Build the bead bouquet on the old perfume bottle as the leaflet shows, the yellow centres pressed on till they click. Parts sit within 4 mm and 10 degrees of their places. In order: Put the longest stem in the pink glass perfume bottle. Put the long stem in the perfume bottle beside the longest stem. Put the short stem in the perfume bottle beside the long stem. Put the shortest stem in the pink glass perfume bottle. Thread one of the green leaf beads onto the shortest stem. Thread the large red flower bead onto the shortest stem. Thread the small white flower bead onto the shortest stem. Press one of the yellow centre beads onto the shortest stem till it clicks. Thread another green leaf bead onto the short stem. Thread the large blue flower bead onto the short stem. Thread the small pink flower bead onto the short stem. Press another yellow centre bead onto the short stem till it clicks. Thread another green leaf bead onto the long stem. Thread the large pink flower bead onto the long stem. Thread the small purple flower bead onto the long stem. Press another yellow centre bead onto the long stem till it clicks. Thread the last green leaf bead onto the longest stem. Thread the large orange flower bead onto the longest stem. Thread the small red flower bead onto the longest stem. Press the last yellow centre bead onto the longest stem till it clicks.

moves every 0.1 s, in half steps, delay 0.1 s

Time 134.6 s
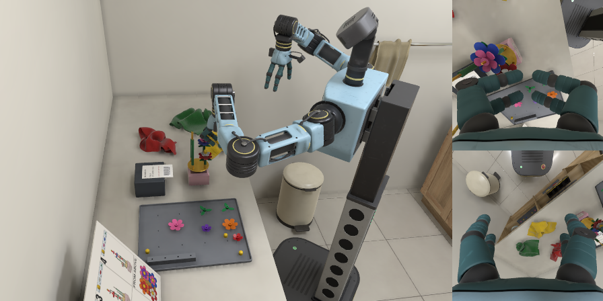C536 R564666602500600500447500415112t519434631i519566631m481566631r481434631e604645657 L508709541499600501597501477011t519513609i519486609m481486609r481514609e526663467

L521542410498454499500
L518542410498454499500
L518542410498454499500
L520540412498454499500t500503500i500497500m500497500r500503500
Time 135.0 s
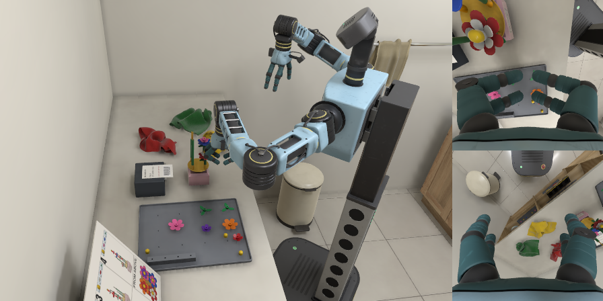C536 R563666602500600500447500415112t519434631i519566631m481566631r481434631e604645657 L511717525499600500600501506011t519513609i519486609m481486609r481514609e538660453

L520540412500454500500
L521540413500454500500t500503500m500498500
L522540411500454500500
L520540412498454499500
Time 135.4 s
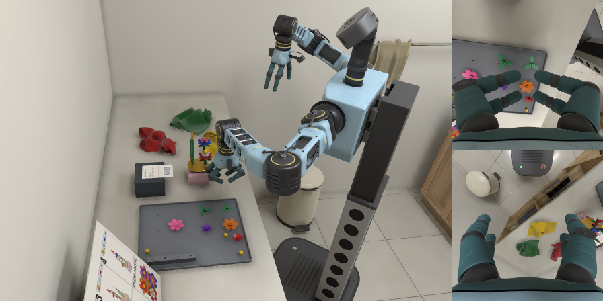C536 R563666602500600500447500415112t519434631i519566631m481566631r481434631e604645657 L514724509499600500594500534017t519517609i519483609m481483609r481516609e552654444

L520542412498454499500e569474470
L520542412500454500500
L520542412500454500500
L520540412500456500500
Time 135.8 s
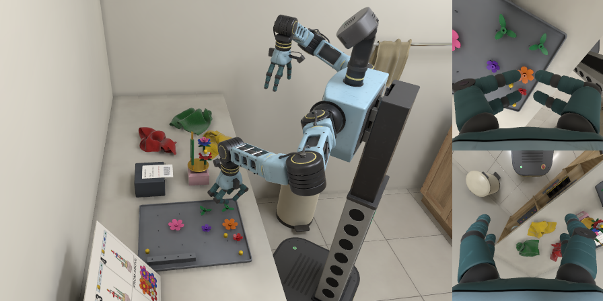C536 R563666602500600500447500415112t519434631i519566631m481566631r481434631e604645657 L517732493500600501580500560017t519517609i519483609m481483609r481517609e564649439

L520540412499456502500
L521542413499456502500
L522542411498454499500
L524544409498456499500e534490497
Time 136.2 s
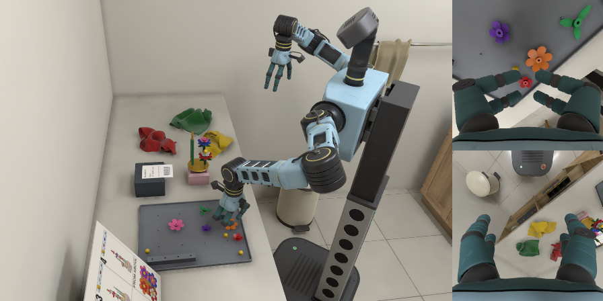C536 R563666602500600500447500415112t519434631i519566631m481566631r481434631e604645657 L520740477500600500560500580017t519517609i519483609m481483609r481517609e573644438

L522542411500466500500
L520540419499476502500
L517530436
L512520457
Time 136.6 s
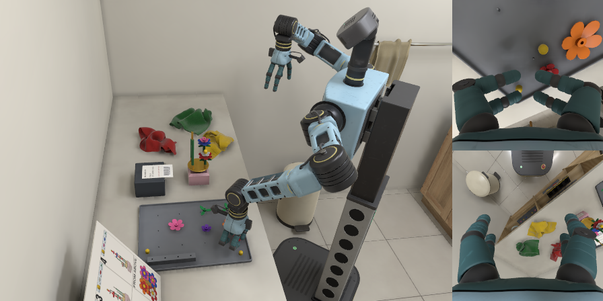C536 R563666601500600500447500415112t519434631i519566631m481566631r481434631e604645657 L524748462500600501545500589017t519517609i519483609m481483609r481517609e577643438

L508510478
hold
hold
hold
hold
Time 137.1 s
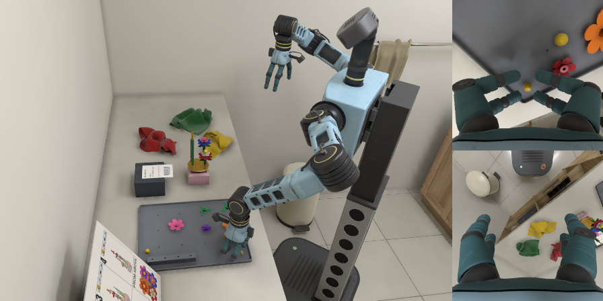C536 R563666602500600500447500415112t519434631i519566631m481566631r481434631e604645657 L524749459500600500545500589017t519517609i519483609m481483609r481517609e577643438

L502502501
L501508503500498500500
L501512503
L501512503
L502512501
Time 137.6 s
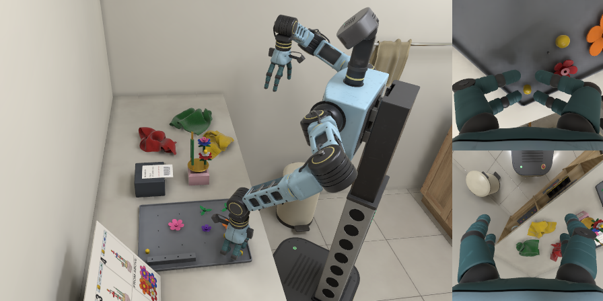C536 R563666602500600500447500415112t519434631i519566631m481566631r481434631e604645657 L524751459500600500544500590017t519517609i519483609m481483609r481517609e576644438

L502512501
L502512501500498500500
L502512501
L503512499t500495500i500505500m500505500r500495500
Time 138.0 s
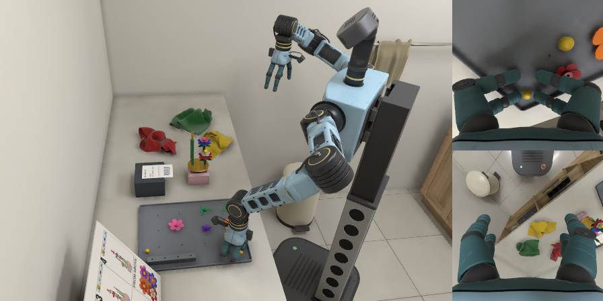C536 R563666602500600500447500415112t519434631i519566631m481566631r481434631e604645657 L524754459500600500544500590017t519517609i519483609m481483609r481517609e574645438

L503508499499502502500
L503498499500500500500t500495500
Lt500495500i500505500m500500501r500500501
Lt500495500i500505500m500499500r500501500
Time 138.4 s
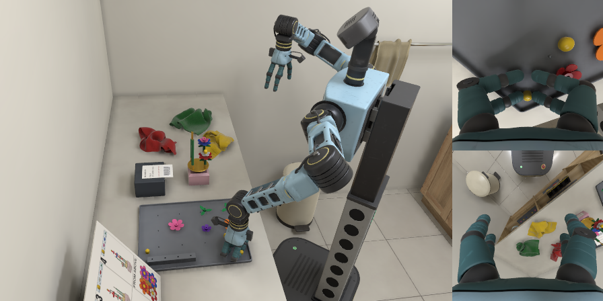C536 R563666602500600500447500415112t519434631i519566631m481566631r481434631e604645657 L524754460500600500544500590006t519511609i519488609m481487609r481514610e573645438

Lt500495500i500505500
Lt500495500i500505500
Lt500501500i500500499m500501500r500499500
Lt500501499i500500499m500502499r500498499
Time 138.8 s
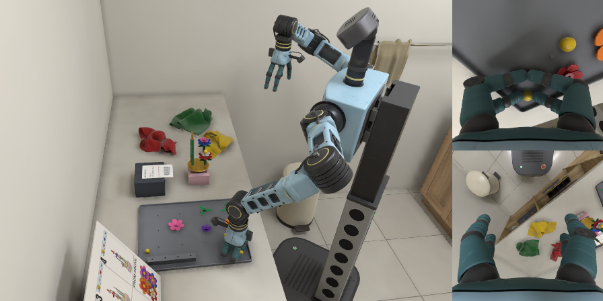C536 R563666602500600500447500415112t519434631i519566631m481566631r481434631e604645657 L524754459500600500544500590000t519506609i519493609m481486609r481515609e574645438

L502498501t500500499i500501499m500503499r500497499
L502490501
L502476504
L503502499
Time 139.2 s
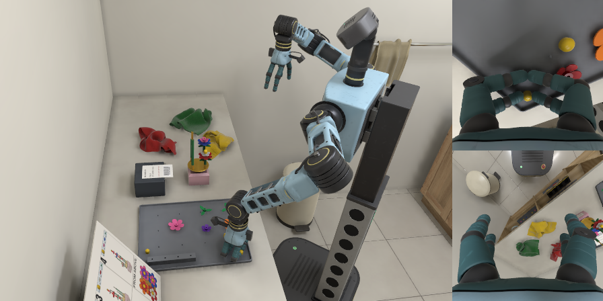C536 R563666602500600500447500415112t519434631i519566631m481566631r481434631e604645657 L524752459500600500544500590000t519507608i519493609m481487609r481514609e574644438

L503510499
hold
hold
hold
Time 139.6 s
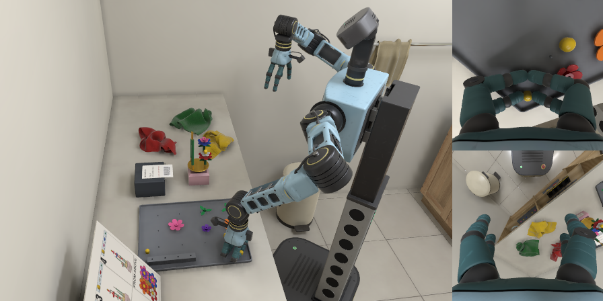C536 R563666602500600500447500415112t519434631i519566631m481566631r481434631e604645657 L524754459500600500544500590000t519507608i519493609m481487609r481514609e573644438

L504496501
L503486502
L501472506
L497456522499502502500
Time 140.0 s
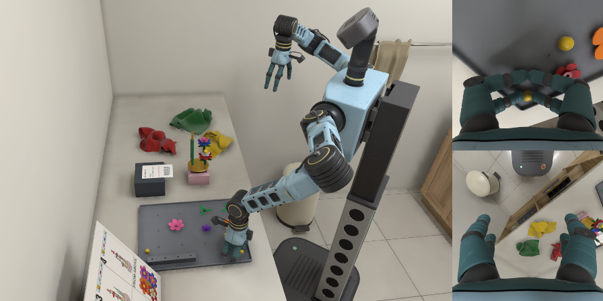C536 R563666602500600500447500415112t519434631i519566631m481566631r481434631e604645657 L524752460500600500544500590000t519507608i519493609m481487609r481514609e575643438

L494446544500506500500
L487442571500518500500e497502501
L484444591500530500500e483510500
L481448598500540500500e471516500
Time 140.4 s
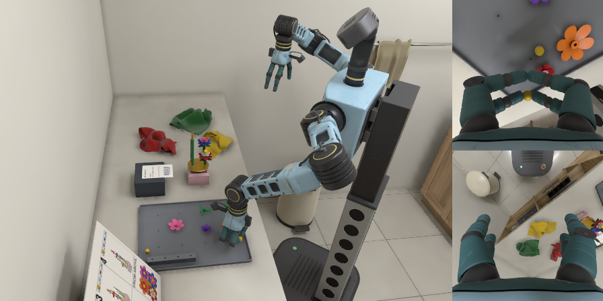C536 R564666602500600500447500415112t519434631i519566631m481566631r481434631e604645657 L522742470500600500552500586000t519507608i519493609m481487609r481514609e575643438

L481450598500544500500
L481452598500546500500
L484452598500546500500
L485452596501546498500
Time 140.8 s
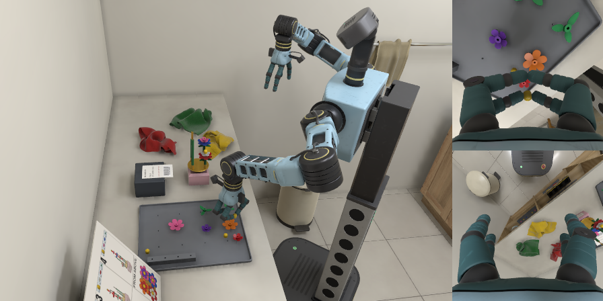C536 R563666602500600500447500415112t519434631i519566631m481566631r481434631e604645657 L518733488500600499574501568000t519507608i519493609m481487609r481514609e567646439

L486452597503546499500
L486454597503546499500
L486454597502546501500
L486454597500546500500
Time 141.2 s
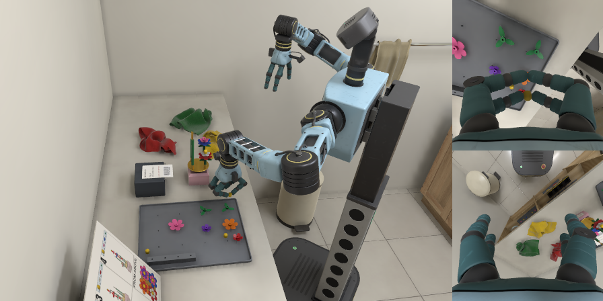C536 R563666602500600500447500415112t519434631i519566631m481566631r481434631e604645657 L515725505500600500590500544000t519507608i519493609m481487609r481514609e555652442

L486454597500546500500
L486454597500546500500
L489454597500546500500
L487454596502546501500
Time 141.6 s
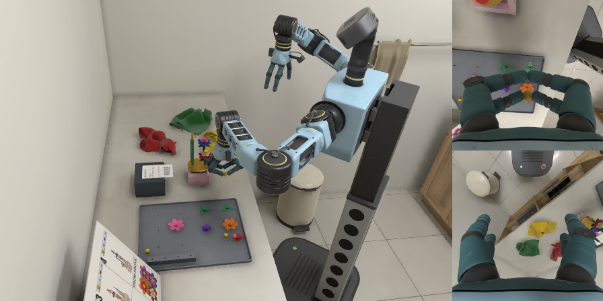C536 R563666602500600500447500415112t519434631i519566631m481566631r481434631e604645657 L512717523500600499599500516000t519507608i519493609m481487609r481514609e539659452

L486454597502546501500
L482456597500546500500e428520587
L479458597500546500500
L469462598502546501500
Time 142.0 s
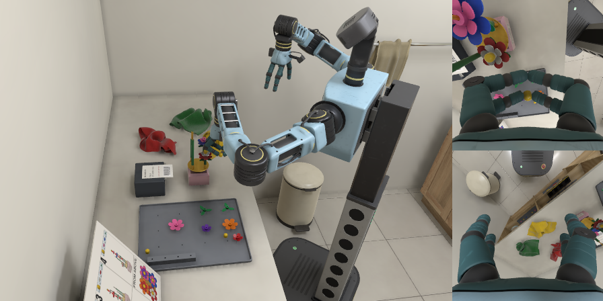C536 R563666602500600500447500415112t519434631i519566631m481566631r481434631e604645657 L508709540500600499599499487000t519507608i519493609m481487609r481514609e526664467

L463468596502542501500
L454482588502534501500
L449496574501524503500
L456506553
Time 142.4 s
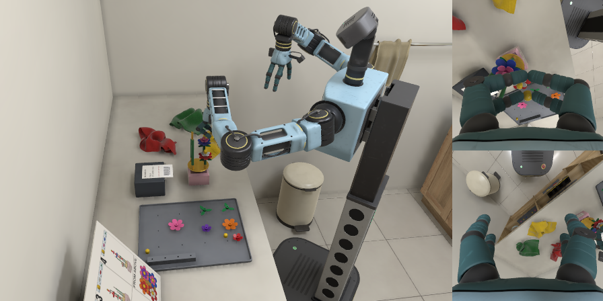C536 R563666602500600500447500415112t519434631i519566631m481566631r481434631e604645657 L500705557501600500594499465000t519507608i519493609m481487609r481514609e518665484

L468508532
L484506513
hold
hold
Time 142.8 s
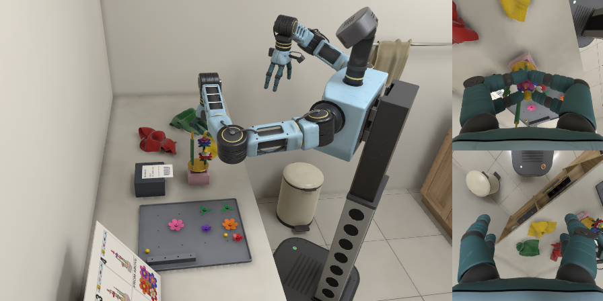C536 R563666602500600500447500415112t519434631i519566631m481566631r481434631e604645657 L496706561500600500593500463000t519507608i519493609m481487609r481514609e517665489

hold
L502500501500500500500
hold
hold
